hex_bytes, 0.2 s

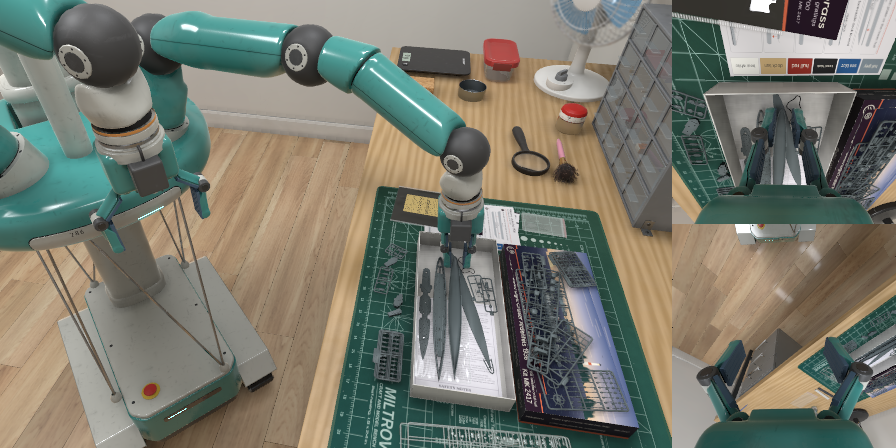R -216 413 426, 0 100 0, 82 0 57, 96. L 221 629 577, 13 99 1, 98 -13 -16, 20. Camera 1402, 0 69 73, 100 0 0

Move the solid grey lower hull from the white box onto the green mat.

8008008008008008000007AD7F8800800800800CAE
